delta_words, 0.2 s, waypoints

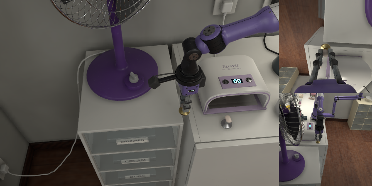R 102 600 448, 1 100 -1, -17 1 98, 15. Camera 687, -4 77 64, 100 5 0

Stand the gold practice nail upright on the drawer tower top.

R left 43 down 10 away 30 cw 8 close 4
